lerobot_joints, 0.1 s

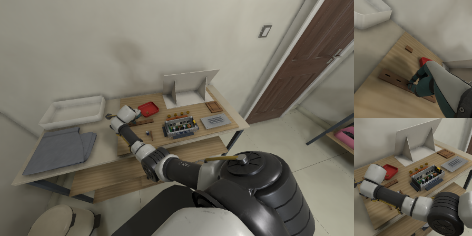R joints 41 -12 53 -35 -61 42, 665 -173 42, 6 -3 -100, 87 -48 6, 0, tips 15 40 124, 17 53 126, 6 44 69, -10 40 61, -21 40 56. Torso joints 357. Base. Head -39 45. Camera 70 -53 658, 52 -44 -73, -63 -78 2
{"j1.pos": 41.2, "j2.pos": -11.7, "j3.pos": 53.3, "j4.pos": -34.9, "j5.pos": -61.1, "j6.pos": 42.0, "grip.pos": 0, "thumb_x.pos": 14.8, "thumb_y.pos": 39.7, "thumb_z.pos": 124.2, "index_x.pos": 16.7, "index_y.pos": 52.7, "index_z.pos": 125.8, "middle_x.pos": 6.3, "middle_y.pos": 44.0, "middle_z.pos": 68.5, "ring_x.pos": -9.7, "ring_y.pos": 40.1, "ring_z.pos": 61.1, "little_x.pos": -21.1, "little_y.pos": 39.6, "little_z.pos": 55.5, "t1.pos": 357.1, "forward.pos": 0.0, "left.pos": 0.0, "turn_left.pos": 0.0, "pan.pos": -39.0, "tilt.pos": 45.4}

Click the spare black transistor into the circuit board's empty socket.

{"j1.pos": 41.2, "j2.pos": -11.7, "j3.pos": 53.3, "j4.pos": -34.9, "j5.pos": -61.1, "j6.pos": 42.0, "grip.pos": 0, "thumb_x.pos": 20.0, "thumb_y.pos": 73.3, "thumb_z.pos": 106.1, "index_x.pos": 23.9, "index_y.pos": 18.7, "index_z.pos": 105.4, "middle_x.pos": 6.3, "middle_y.pos": 44.0, "middle_z.pos": 65.1, "ring_x.pos": -9.7, "ring_y.pos": 41.1, "ring_z.pos": 57.7, "little_x.pos": -21.0, "little_y.pos": 40.0, "little_z.pos": 53.8, "t1.pos": 357.1, "forward.pos": 0.1, "left.pos": 0.0, "turn_left.pos": 0.0, "pan.pos": -39.0, "tilt.pos": 45.4}
